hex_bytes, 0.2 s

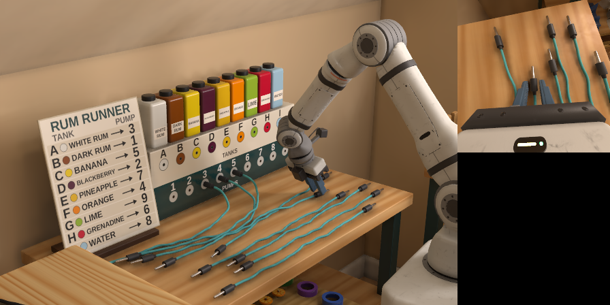R 248 772 1824, 39 86 32, 65 -1 -76, 23. Base. Camera 799, 0 34 94, 100 1 0

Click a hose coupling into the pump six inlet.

7E17FB83F8017F8805CA1800800800
